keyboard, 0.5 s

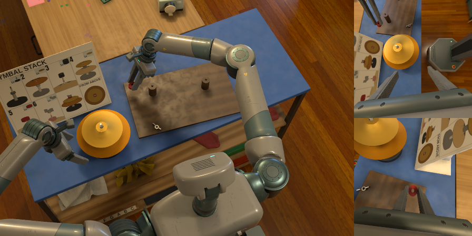R -145 1638 1001, -34 93 -16, -44 0 90, 30. L -321 1517 654, 28 94 20, 56 0 -83, 100. Base. Camera 1719, 2 89 46, 100 -2 0

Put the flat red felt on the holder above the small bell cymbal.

R> a43 r47 s94 q4 x1
